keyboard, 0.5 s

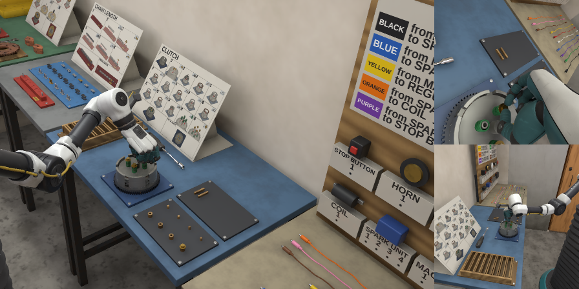R -169 900 1186, -6 100 3, 91 7 -41, 0, tips 18 36 106, 20 57 108, 6 45 63, -10 42 56, -22 42 51. Base. Camera 1852, 4 57 82, 100 -7 0

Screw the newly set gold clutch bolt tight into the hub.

> d1 e2 z6 thumb -2 -14 5 index -1 12 5
